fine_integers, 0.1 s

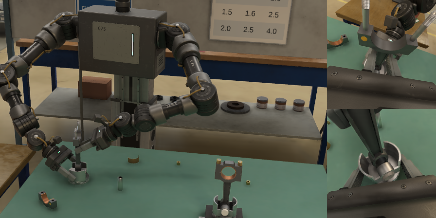R 518 -9 31, 3 86 -51, 100 -4 0, 80. L 516 -1 138, 27 -83 -50, -95 -31 0, 23. Camera 1977 725 969, -89 -24 -38, -28 96 4
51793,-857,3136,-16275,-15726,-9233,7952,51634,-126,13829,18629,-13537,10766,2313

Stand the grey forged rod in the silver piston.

51765,-836,3120,-16278,-15718,-9217,6572,51659,-25,13409,18613,-13533,10793,998
